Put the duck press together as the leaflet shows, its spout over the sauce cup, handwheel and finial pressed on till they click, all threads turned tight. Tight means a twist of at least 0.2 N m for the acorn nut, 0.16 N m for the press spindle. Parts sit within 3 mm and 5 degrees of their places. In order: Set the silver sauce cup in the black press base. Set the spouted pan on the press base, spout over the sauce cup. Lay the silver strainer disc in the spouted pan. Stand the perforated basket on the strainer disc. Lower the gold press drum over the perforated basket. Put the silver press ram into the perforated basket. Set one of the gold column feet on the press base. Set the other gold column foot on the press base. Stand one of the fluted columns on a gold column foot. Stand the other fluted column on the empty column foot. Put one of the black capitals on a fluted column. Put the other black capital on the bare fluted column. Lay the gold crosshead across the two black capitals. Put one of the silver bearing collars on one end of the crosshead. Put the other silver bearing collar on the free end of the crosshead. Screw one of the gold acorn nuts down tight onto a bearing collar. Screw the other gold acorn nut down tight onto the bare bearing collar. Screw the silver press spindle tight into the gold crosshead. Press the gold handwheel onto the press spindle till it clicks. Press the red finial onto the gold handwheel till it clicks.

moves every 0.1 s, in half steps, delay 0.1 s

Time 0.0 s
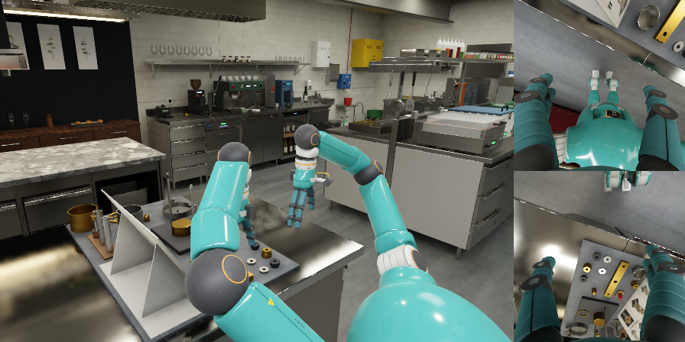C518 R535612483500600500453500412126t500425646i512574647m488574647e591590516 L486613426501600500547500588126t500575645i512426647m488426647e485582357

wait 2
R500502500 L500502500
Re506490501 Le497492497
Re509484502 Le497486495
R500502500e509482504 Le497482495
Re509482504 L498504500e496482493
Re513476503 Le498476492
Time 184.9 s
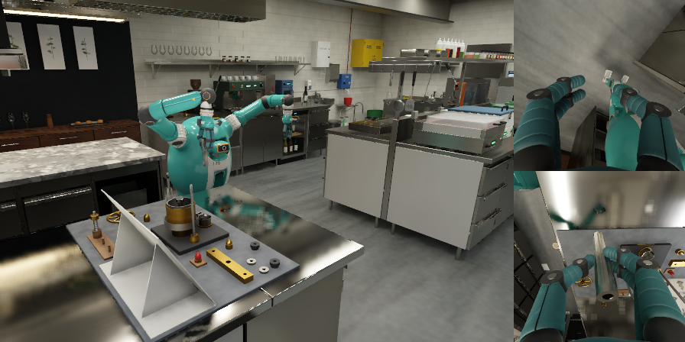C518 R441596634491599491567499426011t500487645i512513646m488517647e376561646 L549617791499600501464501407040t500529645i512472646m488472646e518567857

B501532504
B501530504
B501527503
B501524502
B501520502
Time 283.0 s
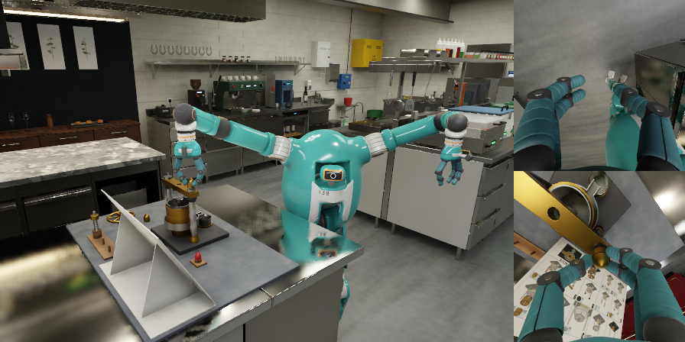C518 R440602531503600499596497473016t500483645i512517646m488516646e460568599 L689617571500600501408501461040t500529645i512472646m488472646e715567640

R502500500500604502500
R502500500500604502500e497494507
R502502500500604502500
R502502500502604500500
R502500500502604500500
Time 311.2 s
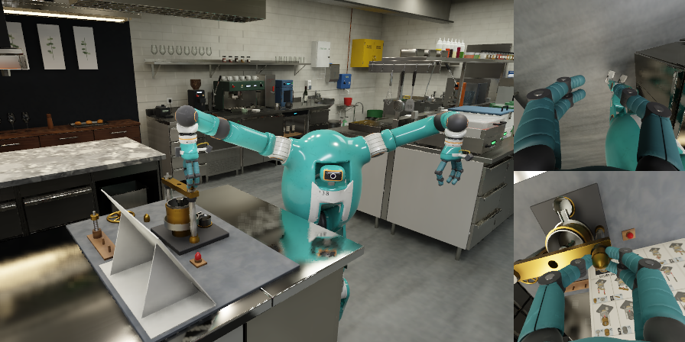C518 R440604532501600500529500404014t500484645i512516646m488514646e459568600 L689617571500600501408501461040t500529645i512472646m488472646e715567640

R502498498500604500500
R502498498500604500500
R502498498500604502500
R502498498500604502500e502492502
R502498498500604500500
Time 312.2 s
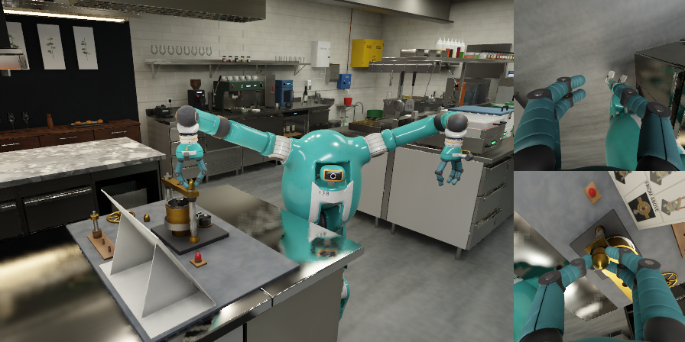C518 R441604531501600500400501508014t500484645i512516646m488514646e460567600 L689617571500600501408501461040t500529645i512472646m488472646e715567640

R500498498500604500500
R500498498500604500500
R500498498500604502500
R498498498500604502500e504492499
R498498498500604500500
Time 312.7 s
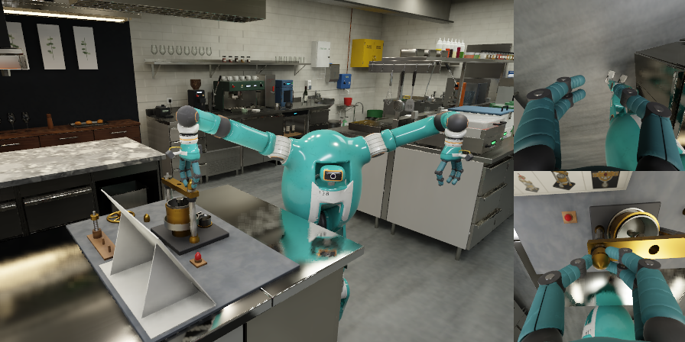C518 R441604531501600500459500591014t500484645i512516646m488515646e461566599 L689617571500600501408501461040t500529645i512472646m488472646e715567640

R498498498500598500500
R500498500500562500500
R500498500
hold
R500498500500500500500
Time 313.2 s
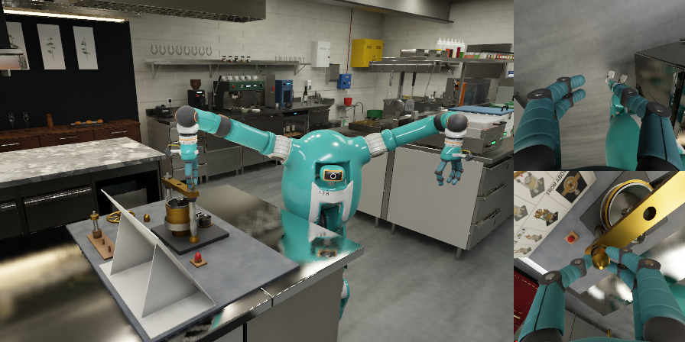C518 R441604531501600500495500600014t500484645i512516646m488515646e461566599 L689617571500600501408501461040t500529645i512472646m488472646e715567640

Rt500520491i500484494m500485494
Rt500507497i500495498m500495498
Rt500499500i500501500m500501500
Rt500498500i500502500m500502500
Rt500497500i500503500m500503500
Rt500496500i500504500m500504500
Rt500494500i500506500m500507500
Ri500504500
Rt500497500i500502500m500503500
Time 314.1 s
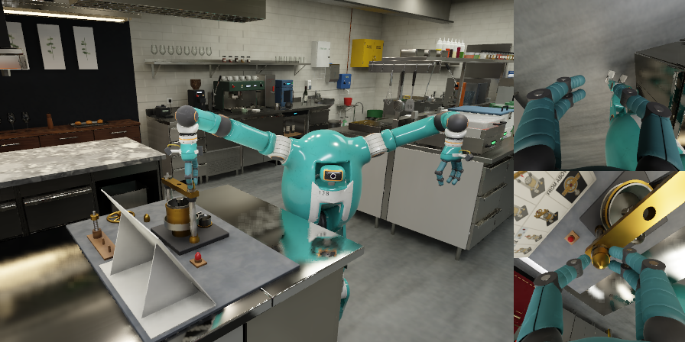C518 R441604531501600500495500600030t500476646i512524647m488523647e461566599 L689617571500600501408501461040t500529645i512472646m488472646e715567640

hold
R500500500500494500500
R500500500500460500500
R500500502500424500500
R500500502500408500500e499498504
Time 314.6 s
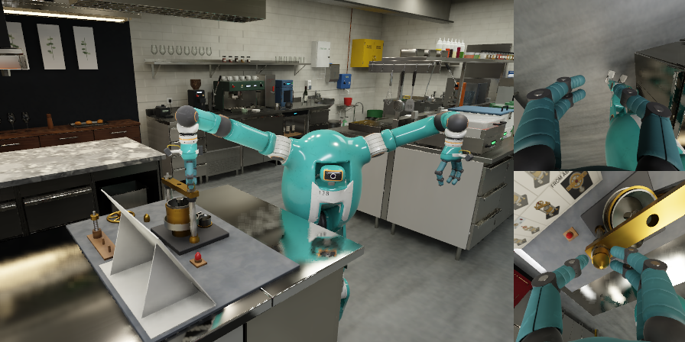C518 R441604531501600500467500594031t500475646i512524647m488524647e461566599 L689617571500600501408501461040t500529645i512472646m488472646e715567640

R500500502500404500500
R502500502500404500500
R500502502500404500500
R498500500500404500500
R498500500500404500500
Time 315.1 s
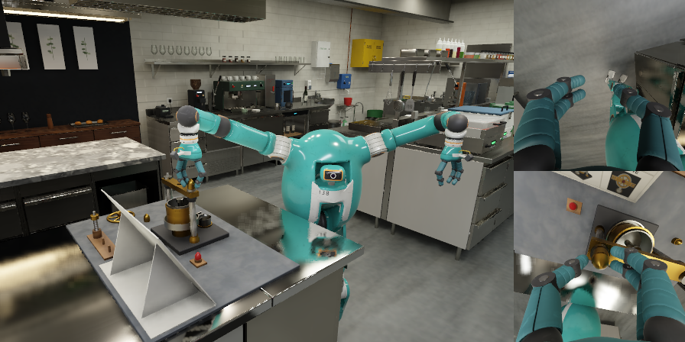C518 R441604531500600500403500524031t500475646i512524647m488524647e460567600 L689617571500600502408501461040t500529645i512472646m488472646e715567640

R500500502500404500500e498494502
R500498502500402500500
R500498500500402500500
R498500500500404500500
R498500500500404500500
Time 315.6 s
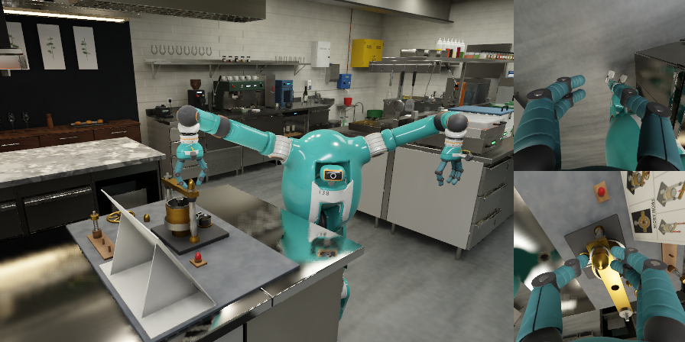C518 R441604531500600500416500446031t500475646i512524647m488524647e460567600 L689617571500600501408501461040t500529645i512472646m488472646e715567640

R498500500502404500500
R498500500502404500500
R500500500500410500500e500494500
R500500500500444500500
R500498500500480500500
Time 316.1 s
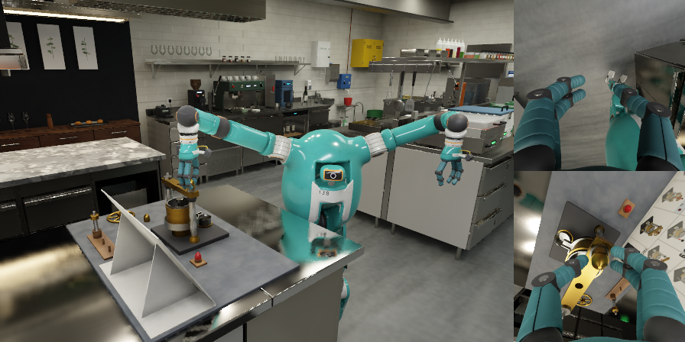C518 R441604532500600500478500402031t500475646i512524647m488524647e460567600 L689617571500600501408501461040t500529645i512472646m488472646e715567640

hold
hold
R500500500t500505500i500495500m500495500
Ri500494500m500494500
Rt500505500i500494500
Rt500505500i500494500m500494500
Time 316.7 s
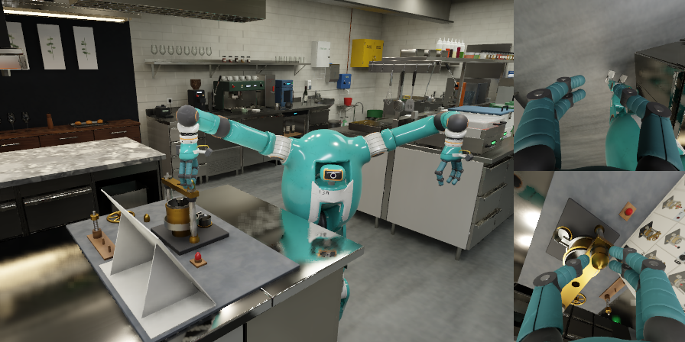C518 R441604532500600500480500402023t500479646i512520647m488519647e460567600 L689617571500600501408501461040t500529645i512472646m488472646e715567640

Rt500501500i500494500m500494500
Ri500499500m500494500
Rt500506498i500495498m500496498
Rt500517493i500488495m500490495
Rt500526488i500481492m500483492
Rt500528486i500479491m500481491
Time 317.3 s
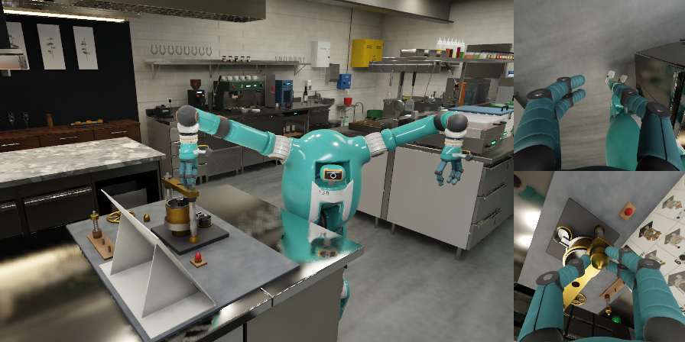C518 R441604532500600500479500402017t500482645i512516647m488515646e460567600 L689617571500600501408501461040t500529645i512472646m488472646e715567640

hold
Rt500526487
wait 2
R502500500500540500500
R502500500500580500500
R500498500500594500500
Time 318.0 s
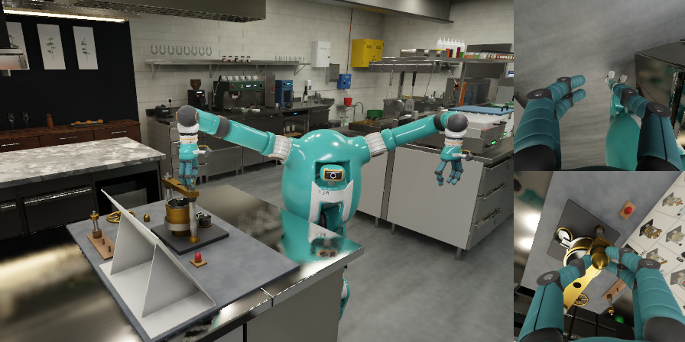C518 R441604532500600500460500408016t500482645i512516647m488514646e459567600 L689617571500600501408501461040t500529645i512472646m488472646e715567640

R500498500500596500500
R500500500500598500500
R500500498498598500500
R500498498498596500500e500492502
R500498498500596500500
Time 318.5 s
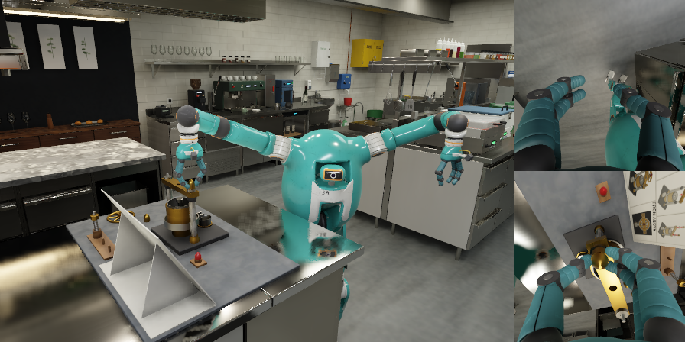C518 R441604532500600500403500474016t500482645i512516647m488514646e460567601 L689617571500600501408501461040t500529645i512472646m488472646e715567640

R500498498500596500500
R500498498500596500500
R498498500500596500500
R498498500498598500500e500492502
R498500500498598500500
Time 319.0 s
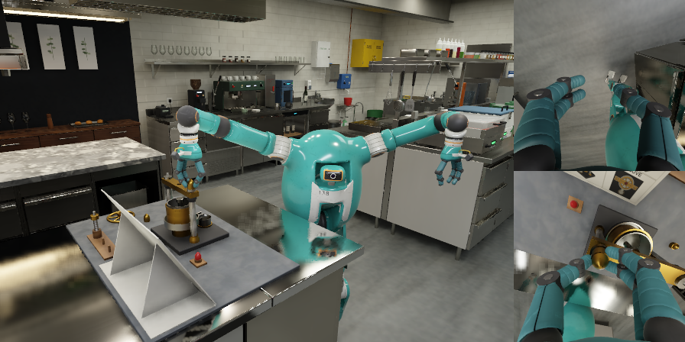C518 R441604531500600500419500559016t500482645i512516647m488514646e460566600 L689617571500600501408501461040t500529645i512472646m488472646e715567640

R498498500500596500500
R498498500500596500500
R498500500500592500500
R498498500500558500500
R498498500500522500500
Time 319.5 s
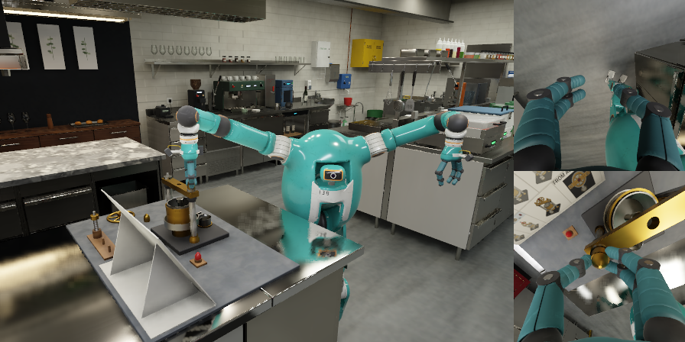C518 R441604531500600500491500600016t500482645i512516647m488515646e460566600 L689617571500600502408501461040t500529645i512472646m488472646e715567640

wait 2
Rt500520491i500484493m500486494
Rt500507497i500494498m500495498
Rt500499500i500501500m500501500
Rt500498500i500502500m500502500
Rt500497500i500503500m500503500
Rt500497500i500504500m500504500
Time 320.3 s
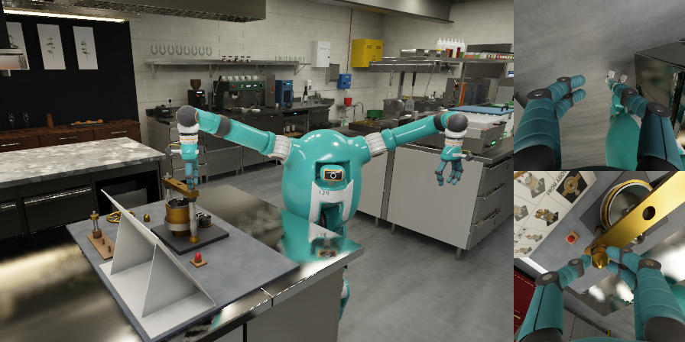C518 R441604531500600500495500600021t500479645i512518647m488517646e460566600 L689617571500600501408501461040t500529645i512472646m488472646e715567640

Rt500495500i500506500m500506500
Rt500497500i500504500
Rt500499500
hold
R500500500500492500500
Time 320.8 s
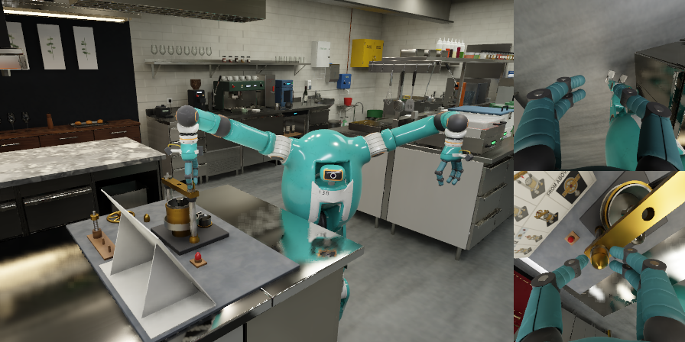C518 R441604531500600500495500600031t500475645i512523647m488523646e460566600 L689617571500600501408501461040t500529645i512472646m488472646e715567640

R500500500500458500500
R500500502500422500500e500494500
R500500502502404500500
R502498500500398500500
R502502500500398500500
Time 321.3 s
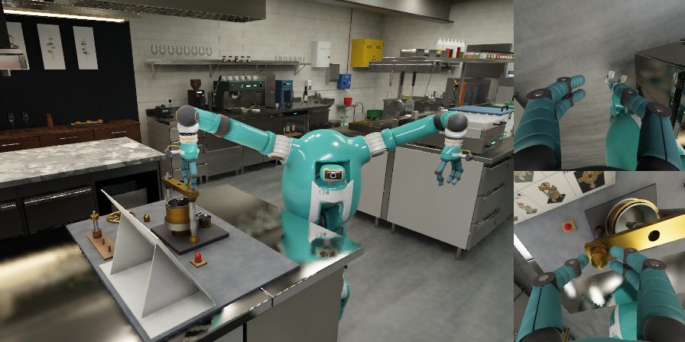C518 R441604531500600500441500581030t500476645i512523647m488523646e460566600 L689617571500600501408501461040t500529645i512472646m488472646e715567640

R500500502500398500500
R500500502500400500500
R500500502500400500500e498496502
R498500502502400500500
R498498500502406500500
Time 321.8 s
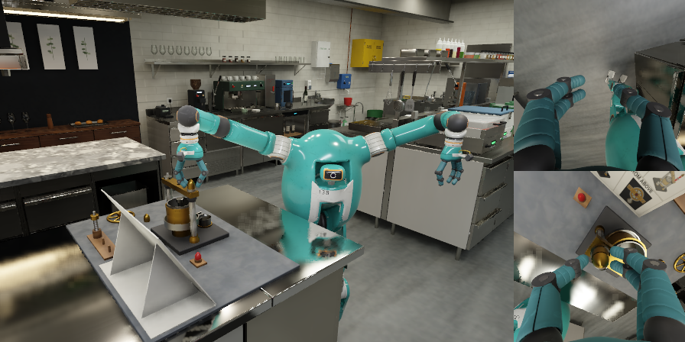C518 R441604532500600500400500499030t500476645i512523647m488523646e460567600 L689617571500600502408501461040t500529645i512472646m488472646e715567640

R498500500500440500500
hold
R500500500
R500498500500500500500
hold
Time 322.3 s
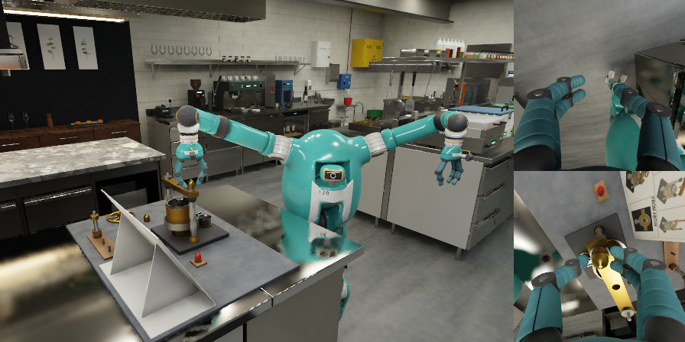C518 R441604532500600500407500464030t500476645i512523647m488523646e460567600 L689617571500600501408501461040t500529645i512472646m488472646e715567640

R500500500
Rt500504500i500495500m500496500
Rt500505500i500494500
Rt500505500m500495500
Rt500505500i500494499m500495500
Rt500505500i500499499m500495500
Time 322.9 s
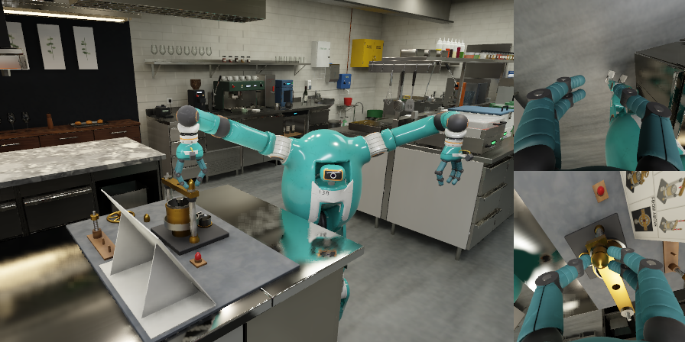C518 R441604532500600500407500464021t500481646i512519647m488519646e460567600 L689617571500600501408501461040t500529645i512472646m488472646e715567640

Rt500499500m500495500
Rt500499499m500495500
Rt500506498i500495499m500497499
Rt500517494i500487496m500490496
Rt500521492i500484495m500487494
Ri500485494m500487494
Ri500484494m500487494
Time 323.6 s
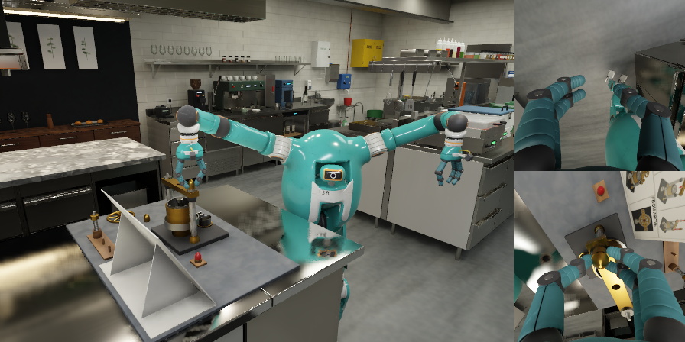C518 R441604532500600500407500464015t500483645i512518646m488514646e460567600 L689617571500600501408501461040t500529645i512472646m488472646e715567640

hold
Rt500519491m500486494
hold
R500498500500508500500t500520490i500483493
R502498498500542500500t500521490m500485494
R502500498500578500500t500522489i500481492m500484493
R501500496498596500500t500525488i500480492m500482492
R501500494498594500500t500525487i500479491m500487494e501492496
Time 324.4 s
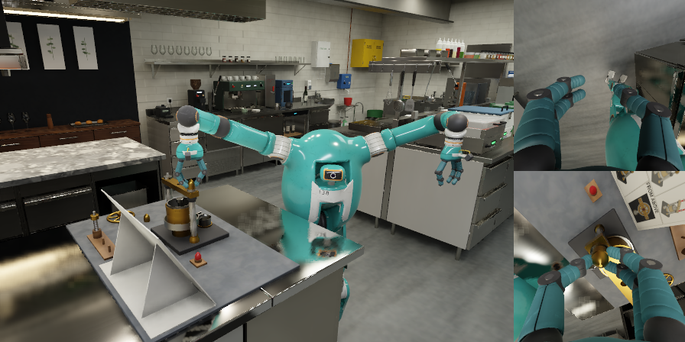C518 R441604532500600501400500502013t500484645i512518646m488510644e459567601 L689617571500600501408501461040t500529645i512472646m488472646e715567640

R498498492500562500500i500478491m500489495
R498498492m500490496
hold
hold
Rt500520491i500483493m500492497
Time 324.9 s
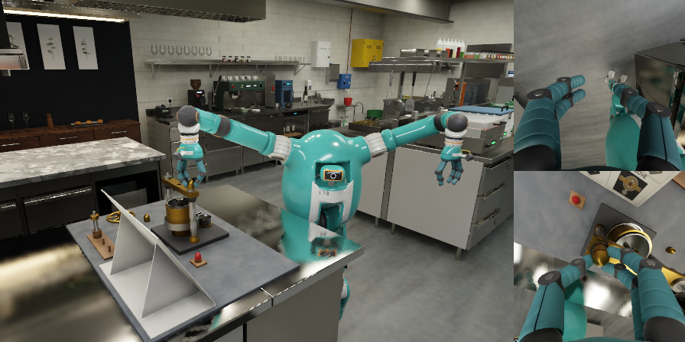C518 R442604532501600501407500536012t500484645i512518646m488509644e460566600 L689617571500600501408501461040t500529645i512472646m488472646e715567640

Rt500507497i500494498m500497499
Rt500499500i500501500m500501500
R496500493t500498500i500502500m500502500
Rt500497500i500503500m500503500
Rt500497500i500504500m500504500
Rt500492500i500508500m500513501
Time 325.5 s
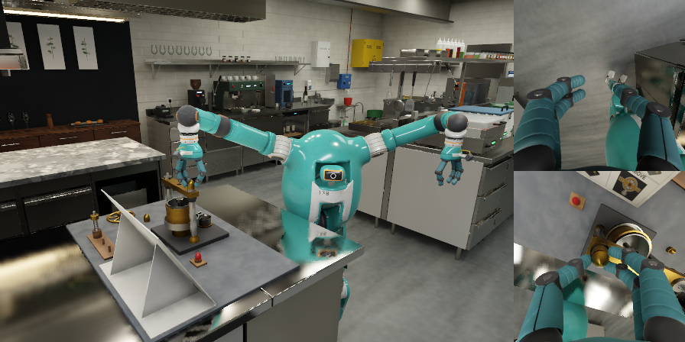C518 R441604532501600501407500537021t500479645i512521647m488514645e460566600 L689617571500600501408501461040t500529645i512472646m488472646e715567640

Rt500491500i500505500m500515501
Rt500494500m500515501
Rt500498500m500506501
R500500502m500501500
Rm500498500
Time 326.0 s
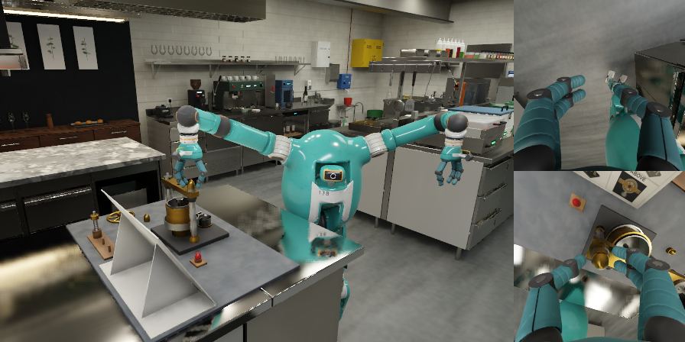C518 R441604531500600500407500537038t500472645i512526647m488529647e460566600 L689617571500600501408501461040t500529645i512472646m488472646e715567640

Rm500498500
hold
R500498500
R500482500
R502462500
R511444502500494500500
R522438507500484500500
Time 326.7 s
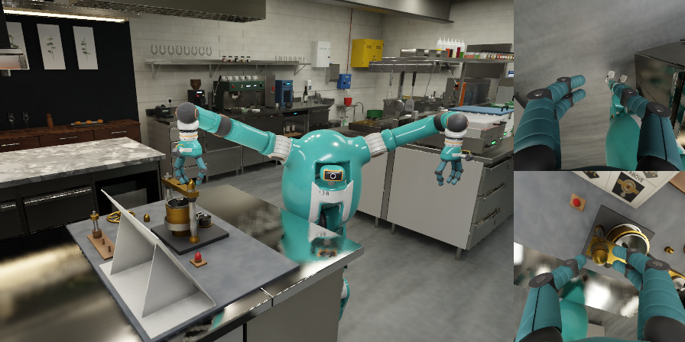C518 R441599531501600500407500536037t500472645i512526647m488527647e462564598 L689617571500600501408501461040t500529645i512472646m488472646e715567640

R545452517500470502500
R569472524500458500500
R582494527500454500500
R586508528500458500500
R588520525502462500500e486504530
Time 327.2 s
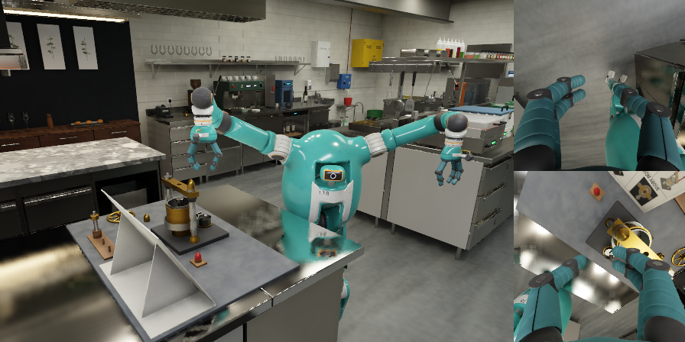C518 R457590537499600500400499504037t500472645i512526647m488527647e459563605 L689617571500600501408501461040t500529645i512472646m488472646e715567640

R585528524502466498500
R587534522502470498500
R585536522500474498500
R584538520500480498500
R580538519502486498500
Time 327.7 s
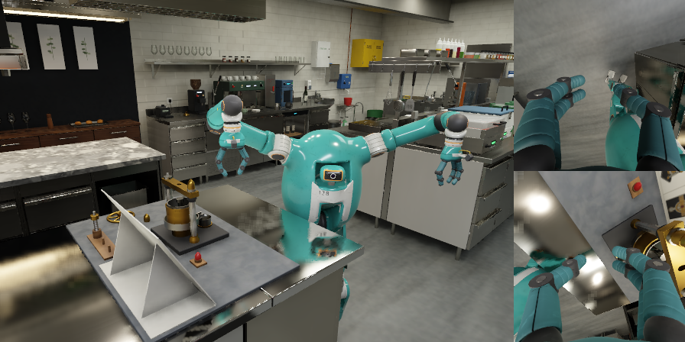C518 R481599543499600499403499475037t500472645i512526647m488527647e457565609 L689617571500600501408501461040t500529645i512472646m488472646e715567640

R571532517
R559524516
R544516513
R530508508
R515504505
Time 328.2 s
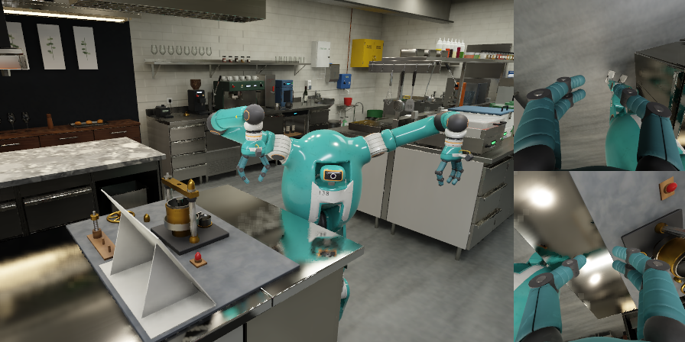C518 R497605547499600500404499471037t500472645i512526647m488527647e458564607 L689617571500600501408501461040t500529645i512472646m488472646e715567640

hold
R500500500
hold
hold
B497499500
B491496500
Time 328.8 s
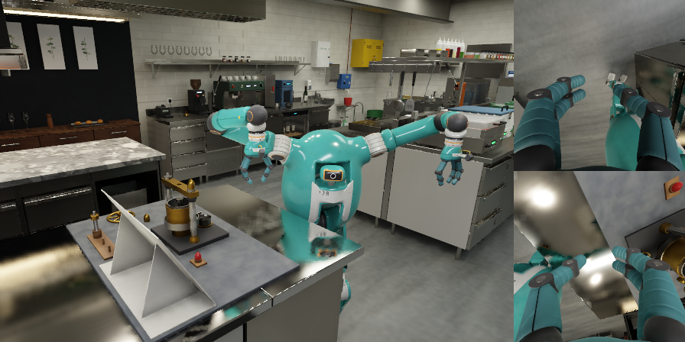C518 R498606547500600500404500471037t500472645i512526647m488527647e458564607 L689617571500600501408501461040t500529645i512472646m488472646e715567640

B485493500
B478490500
B472488500
B467485500
B462483500
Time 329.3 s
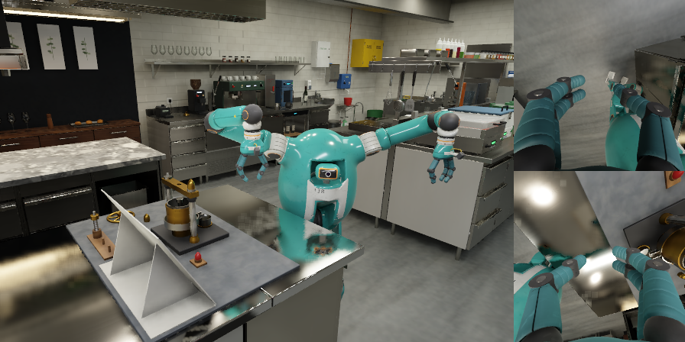C518 R492606558500600500404500471037t500472645i512526647m488527647e450564619 L683617581500600502408501461040t500529645i512472646m488472646e707567652

B456481500
B452479500
B448477500
B444475500
B440474500
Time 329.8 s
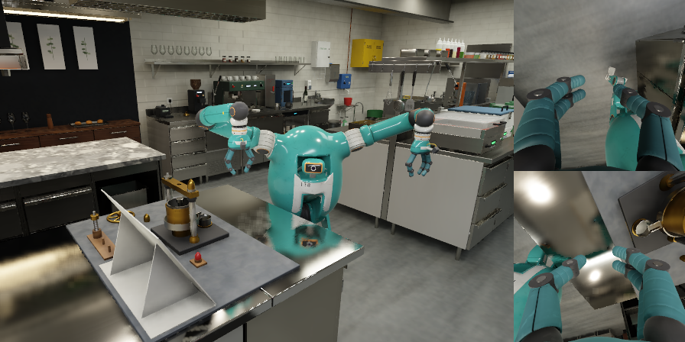C518 R478606582500600500404500471037t500472645i512526647m488527647e435564644 L669617605500600502408501461040t500529645i512472646m488472646e692567677

B438473500
B436472500
B435471500
B434471500
B434471500
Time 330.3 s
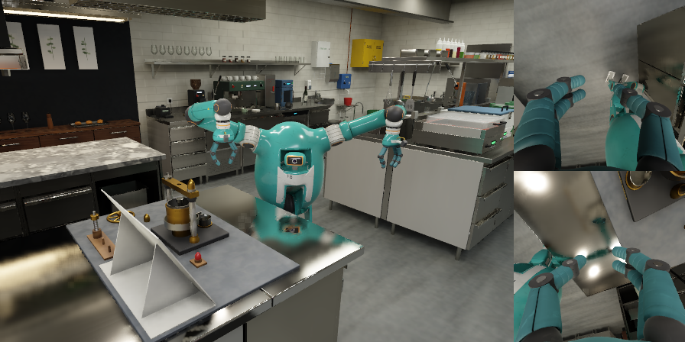C518 R458606614500600500404500471037t500472645i512526647m488527647e416564677 L649617638500600501408501461040t500529645i512472646m488472646e673567710

B434471499
B435471499
B437472500
B439473501
B442474500
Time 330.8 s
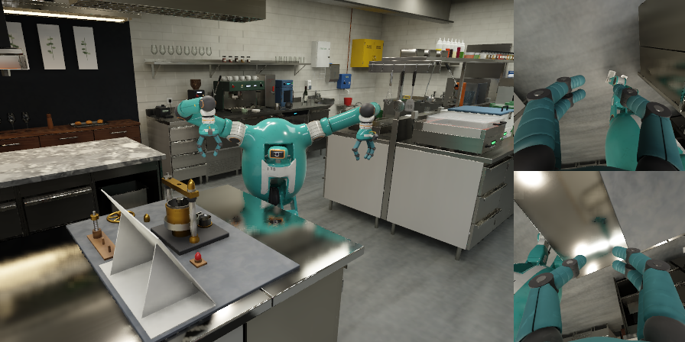C518 R436606651500600500404500471037t500472645i512526647m488527647e396564710 L628617674500600501408501461040t500529645i512472646m488472646e653567743

B445476500
B448478500
B452479500
B458481500
B463483500
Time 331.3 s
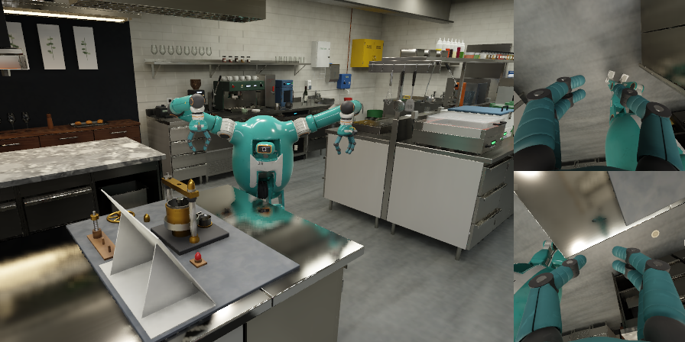C518 R423605675500600500404500471037t500472645i512526647m488527647e381564736 L614617698500600501408501461040t500529645i512472646m488472646e638567768

B468486500
B474489500
B480491500
B486494500
B492497500
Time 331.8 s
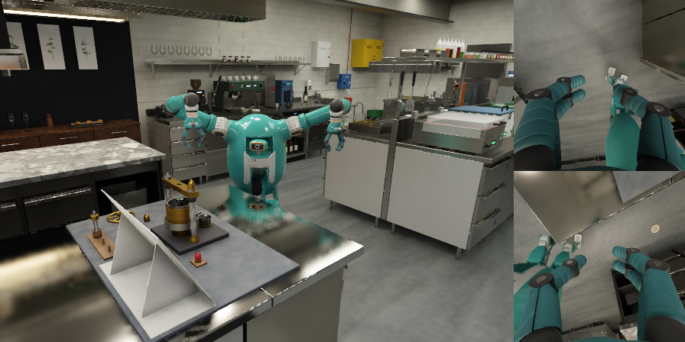C518 R414605689500600500404500471037t500472645i512526647m488527647e374564748 L605617712500600501408501461040t500529645i512472646m488472646e631567781

B498498499
B501496496
B502493491
B503488486
B503483481
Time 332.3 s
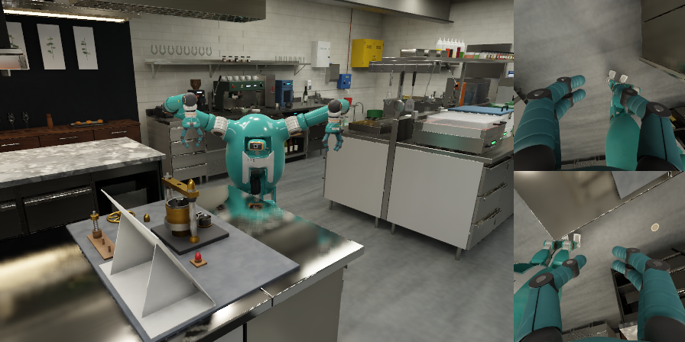C518 R410606690499600500404500473037t500472645i512526647m488527647e370564751 L602617710500600502407500463040t500529645i512472646m488472646e627567777

B504479476
B505476472
B506473469
B506470465
B506468462
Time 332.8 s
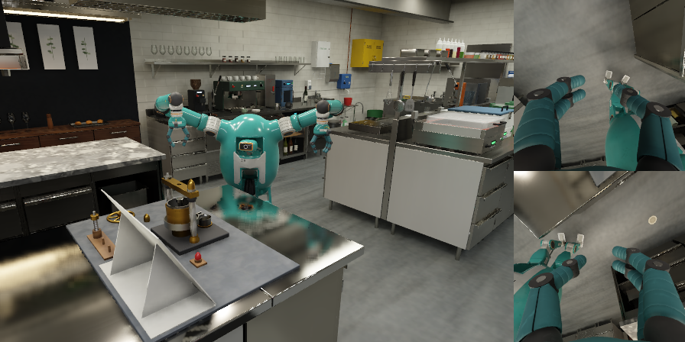C518 R388606695500600500401500483037t500472645i512526647m488527647e353564761 L581617696500600502404501473040t500529645i512472646m488472646e612567759

B506466459
B507464458
B508462456
B508462455
B507462455
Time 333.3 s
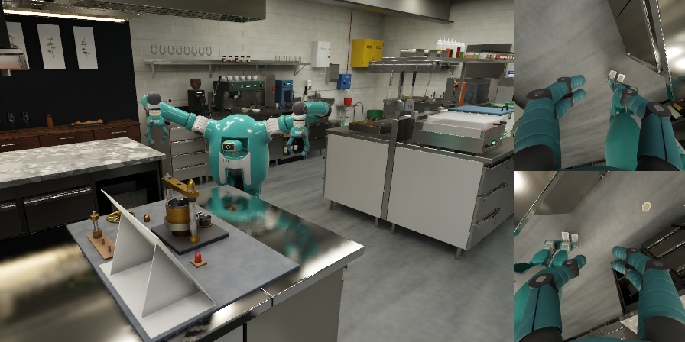C518 R355606709500600500400500499037t500472645i512526647m488527647e330564779 L545617678500600502401501488040t500529645i512472646m488472646e586567735

B507462456
B507462456
B507464458
B507466460
R502500500 B507468462
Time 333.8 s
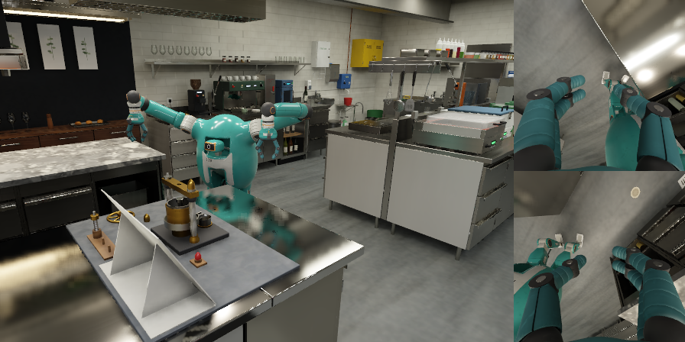C518 R323606728500600500401500515037t500472645i512526647m488527647e311564801 L506617667501600501400501505040t500529645i512472646m488472646e556567716

B506470465
B505473469
B505477473
B504481477
B504484482
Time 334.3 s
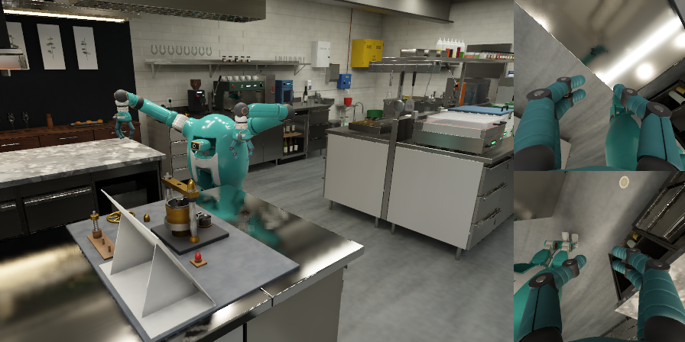C518 R303606745500600500404500527037t500472645i512526647m488527647e300564818 L476617663501600501401501517040t500529645i512472646m488472646e534567706

B503488486
B502493491
hold
hold
hold
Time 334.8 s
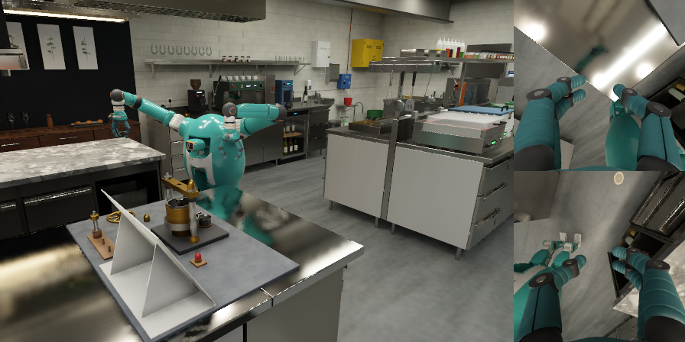C518 R297606751500600500405500531037t500472645i512526647m488527647e297564822 L468617662501600501402501520040t500529645i512472646m488472646e528567704

hold
hold
hold
B505500499
B513499497
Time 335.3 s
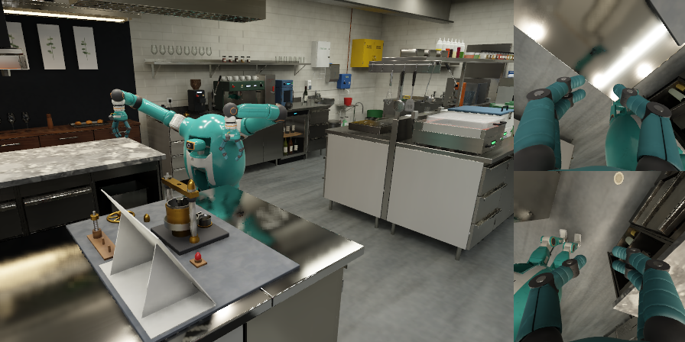C518 R297606751500600500405500531037t500472645i512526647m488527647e297564822 L468617662501600501402501520040t500529645i512472646m488472646e528567703

B524497495
B535495493
B544494491
B551493489
B557493488
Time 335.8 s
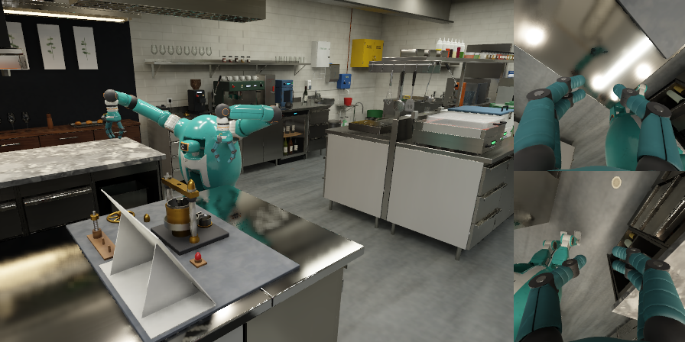C518 R284606738500600500406500533037t500472645i512526647m488527647e287564809 L453617644501600501403501523040t500529645i512472646m488472646e514567684

B562492487
B565491487
B566491486
B566491486
B565492486
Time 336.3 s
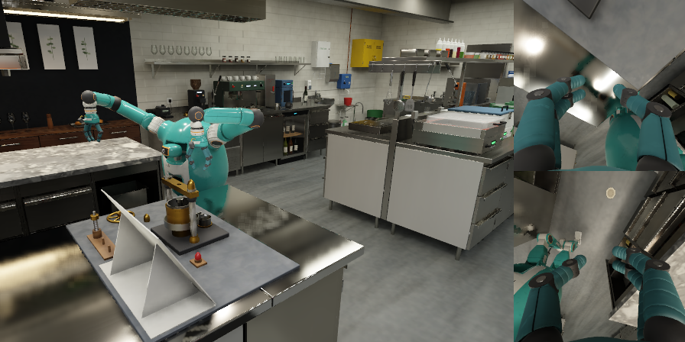C518 R264606718500600500407500538037t500472645i512526647m488527647e267564788 L427617616501600501404501528040t500529645i512472646m488472646e487567651

B561492487
B556493488
B549494490
B542495492
B533496493
